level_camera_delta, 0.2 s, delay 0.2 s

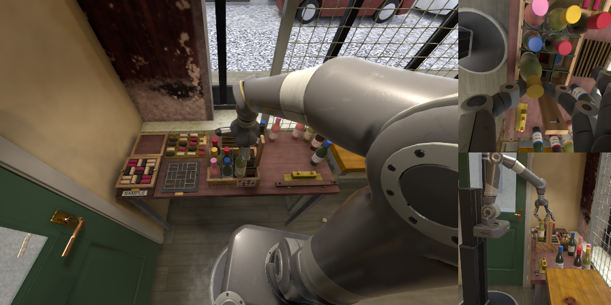R 53 541 415, -1 99 10, -12 -10 99, 20, tips 0 -23 175, 30 95 176, 0 20 177, -30 95 176. Base. Camera 1664, 0 80 60, 100 0 0

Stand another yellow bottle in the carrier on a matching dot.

R500546500500500500485t500535482i500500500m500450468r500500500 B500500500
